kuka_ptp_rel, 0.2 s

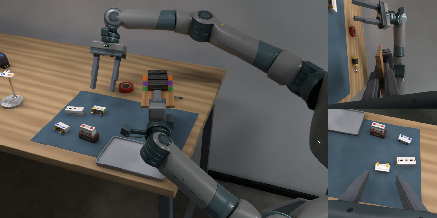R joints -63 122 61 49 135 -80 -65, 718 -576 82, 35 44 -82, 78 -62 0, 67. L joints 73 -5 -53 65 128 -58 30, 595 -314 172, -35 -94 -1, 0 -1 100, 9. Torso joints 447. Camera 909 549 761, -30 -76 -57, -93 36 0

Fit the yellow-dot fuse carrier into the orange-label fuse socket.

R: PTP_REL {A1 -0.64, A2 0.23, A3 0.02, A4 -0.01, A5 0.23, A6 0.61, A7 -0.13}
L: GRIP(0.1)
